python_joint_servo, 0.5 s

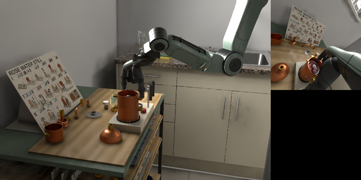R joints -37 12 105 -38 -102 63, 544 203 1052, 2 -1 -100, 78 -62 2, 68, tips 19 -3 149, 20 116 150, 8 52 90, -13 48 80. Torso joints 838. Base. Camera 222 1445 1504, 23 -91 -33, -97 -24 1
arm.servo_j([-0.651, 0.201, 1.831, -0.663, -1.782, 1.094])
arm.gripper.move(0.068)
arm.move_thumb(0.019, -0.003, 0.149)
arm.move_index(0.020, 0.116, 0.150)
arm.move_middle(0.008, 0.052, 0.090)
arm.move_ring(-0.013, 0.048, 0.080)
torso.move(0.838)
base.move(0.000, 0.000, 0.000)

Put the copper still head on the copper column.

arm.servo_j([-0.676, 0.257, 1.735, -0.628, -1.667, 1.011])
arm.gripper.move(0.044)
arm.move_thumb(0.020, 0.015, 0.149)
arm.move_index(0.020, 0.099, 0.150)
arm.move_ring(-0.013, 0.048, 0.079)
